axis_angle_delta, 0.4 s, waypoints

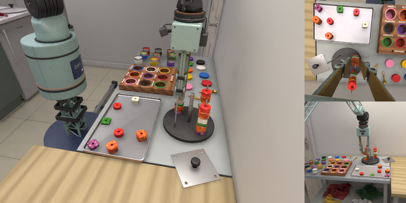R 767 -372 984, 0 0 -100, 8 100 0, 43. Camera 768 -981 1365, -14 79 -59, 98 18 1

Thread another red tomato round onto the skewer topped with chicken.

position: -1.2 0.0 4.3; rotation: -0.06 0.04 1.00 0.9
